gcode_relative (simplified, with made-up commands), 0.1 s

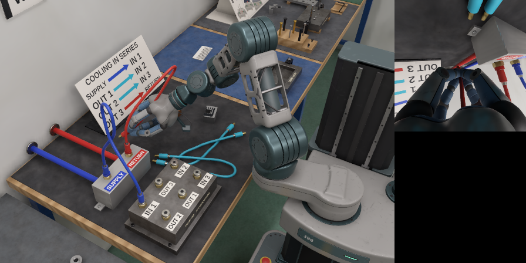R 104 -618 942, 51 -64 -58, 70 -8 71, 2, tips 0 -9 159, 8 0 160, 0 13 157, -14 0 157. Base. Camera 836 32 1833, -63 -36 -69, -50 87 0

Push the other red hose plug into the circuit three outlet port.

G91 G1 X-0.3 Y4.3 Z11.6 A0.7 B-0.2 C0.0 S0.0
